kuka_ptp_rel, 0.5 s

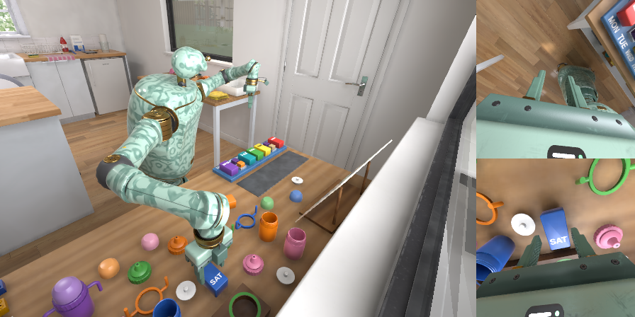R joints 104 90 -86 75 -126 111 -16, 422 -654 856, 0 0 -100, 58 82 0, 57. L joints 123 73 -82 121 159 -138 101, 428 338 982, 0 0 -100, -3 -100 0, 39. Torso joints 180. Base. Camera 519 -1007 1411, -10 85 -51, 99 13 4

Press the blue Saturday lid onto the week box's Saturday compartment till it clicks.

R: PTP_REL {A1 -2.56, A2 0.17, A3 -1.70, A4 0.88, A5 3.89, A6 -5.78, A7 3.55}
L: PTP_REL {A1 -0.02, A2 -0.06, A3 -0.01, A4 -0.06, A5 -0.03, A6 0.01, A7 0.00}
